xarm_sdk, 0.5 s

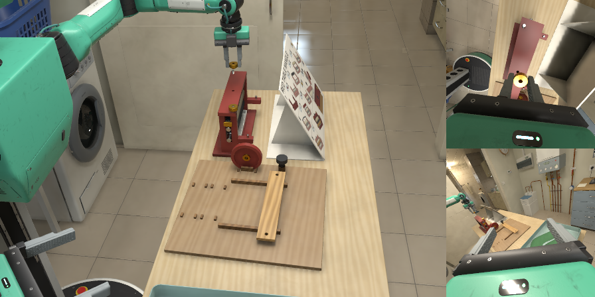R 430 -426 446, 69 71 -16, 70 -70 -11, 110. L 518 572 270, 0 -1 -100, 100 9 0, 29. Base. Camera 737 -846 984, -15 79 -60, 99 14 -7
right.set_servo_cartesian([429.8, -425.9, 445.7, -145.3, -78.6, 10.7])
right.set_gripper_position(850)
left.set_servo_cartesian([517.8, 572.2, 269.7, -179.9, 0.3, 95.0])
left.set_gripper_position(224)
base.move(0.0, 0.0, 0.0)

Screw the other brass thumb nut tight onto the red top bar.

right.set_servo_cartesian([429.5, -425.8, 445.8, -145.3, -78.6, 10.7])
left.set_servo_cartesian([503.8, 662.1, 257.4, -180.0, 0.0, 137.7])
left.set_gripper_position(141)
base.move(0.0, -0.2, 0.0)
